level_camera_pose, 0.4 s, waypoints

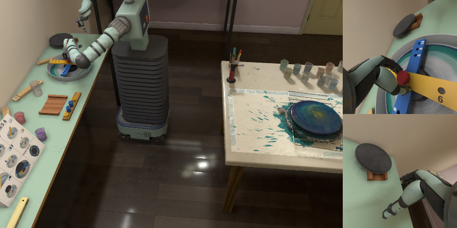R -706 1212 2178, 0 100 -1, -60 0 80, 81, tips 13 -10 103, 18 89 104, 3 90 105. L -761 1298 1868, 1 100 -1, 76 -1 -64, 43, tips 12 -11 104, 18 -67 105, 4 -67 105. Base. Camera 1376, 0 71 71, 100 0 0
R323803795500600499440500580081t500500500i500500500m500500500 L310824717501600499576499436043t500500500i500500500m500500500 B500500500

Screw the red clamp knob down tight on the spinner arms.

L310824717500600500598500518040t500497500i500502500m500502500
